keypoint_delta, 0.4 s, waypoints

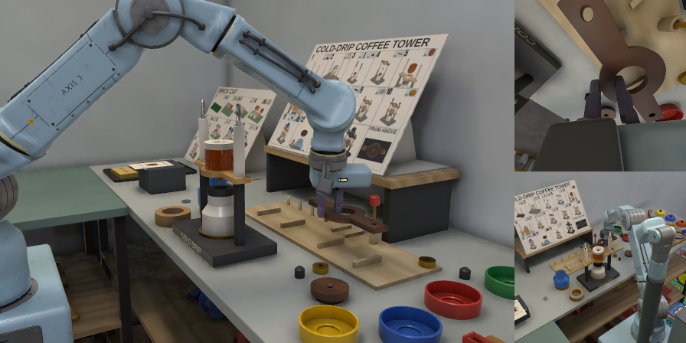R 125 253 822, 0 99 15, 100 0 4, 19. Camera 1146, 0 21 98, 100 0 0

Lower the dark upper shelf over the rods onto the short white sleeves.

R405374543508500498489500500
